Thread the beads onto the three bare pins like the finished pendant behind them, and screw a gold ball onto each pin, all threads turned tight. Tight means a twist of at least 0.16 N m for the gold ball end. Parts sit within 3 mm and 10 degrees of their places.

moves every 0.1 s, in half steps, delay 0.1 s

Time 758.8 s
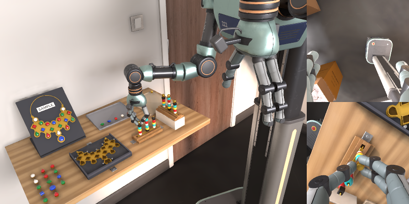C529 R473656489500600500410500543004t500490646i512509647m488512646e549602513 L542557355500600500471500596126t500575645i512426647m488426647e617509334

R500498500500616500500
R498500501500614500500
R498498501501616502500
R497498502501618502500
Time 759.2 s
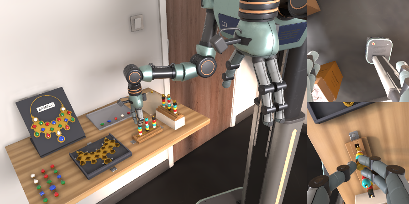C529 R473656489500600500472500596004t500490646i512509647m488512646e549602512 L542557355500600500471500596126t500575645i512426647m488426647e617509334

R497500502500616500500
R498498504498616501500
R498498504500616500500
R498500504500606500500
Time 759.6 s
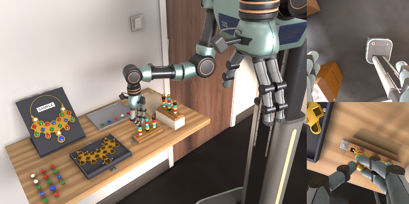C529 R472656489500600500562500579004t500490646i512509647m488512646e548602513 L542557355500600500471500596126t500575645i512426647m488426647e617509334

R500498503500570500500
R502498503500528500500
hold
hold
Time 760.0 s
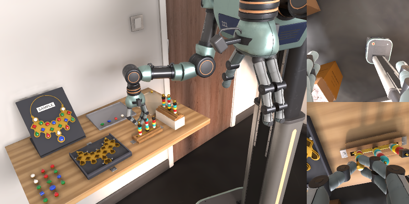C529 R472656489500600500588500547004t500490646i512509647m488512646e548602513 L542557355500600500471500596126t500575645i512426647m488426647e617509334

hold
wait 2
R501498504
hold
hold
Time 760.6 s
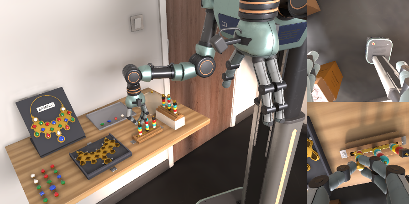C529 R472656489500600500588499547004t500490646i512509647m488512646e548602513 L542557355500600500471500596126t500575645i512426647m488426647e617510334

hold
Rt500503499i500498499m500498499
Rt500499500i500499500m500499500
Rt500498500i500502500m500502500
Rt500497500i500503500m500503500
Rt500496500i500504500m500504500
Rt500495500i500507500m500506500
Ri500506500
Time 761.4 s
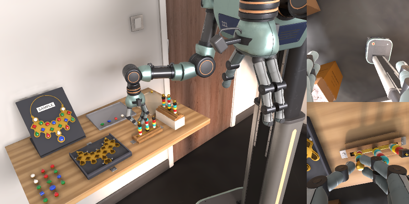C529 R472656489500600500588500547010t500486646i512512647m488515647e548602513 L542557355500600500471500596126t500575645i512426647m488426647e617510334

Ri500504500m500502500
Ri500501500m500498500
hold
R502498503498476501500m500498500
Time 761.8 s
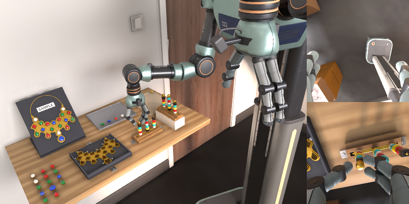C529 R472656489500600500588500547018t500483646i512517647m488518647e548602513 L542557355500600500471500596126t500575645i512426647m488426647e617509334

R504498502498430501500
R506496501500396500500
R504494499500384500500
R503496500500386500500
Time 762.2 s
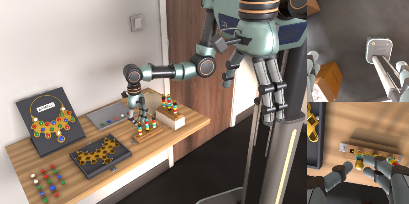C529 R473655489500600500552500585017t500483646i512517647m488516647e548602513 L542557355500600500471500596126t500575645i512426647m488426647e617509334

R504498502500384500500
R504498502500384500500
R505498504500384500500
R505498504500384500500
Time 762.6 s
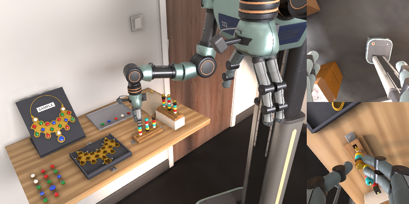C529 R473655489500600500471500596017t500483646i512517647m488516647e549602512 L542557355500600500471500596126t500575645i512426647m488426647e617509334

R505500504499384498500
R502500503499384498500
R502498506500384500500
R502498506500382500500
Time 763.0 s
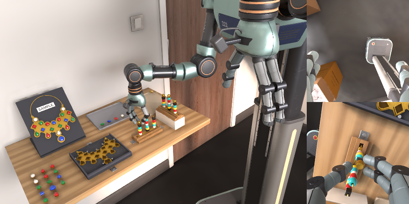C529 R473655489500600500410500543017t500483646i512517647m488516647e549602513 L542557355500600500471500596126t500575645i512426647m488426647e617509334

R502498506500382500500
R501498504500382500500
R499498506500382500500
R499500506499386498500
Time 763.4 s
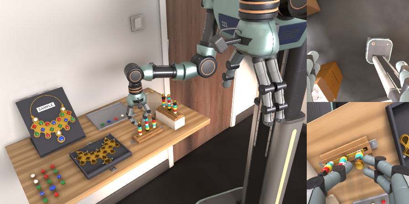C529 R474655490500600501408500460017t500483646i512517647m488516647e550602513 L542557355500600500471500596126t500575645i512426647m488426647e617509334

R498500504499384498500
R498498504500386500500
R498498504500384500500
R500498503500382500500
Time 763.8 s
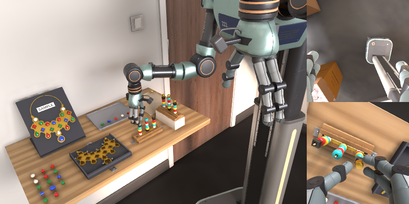C529 R473655490500600500468500405017t500483646i512517647m488516647e549602514 L542557355500600500471500596126t500575645i512426647m488426647e617509334

R500498503500384500500
R498498501498384501500
R498500501500382500500
R498500501500384500500
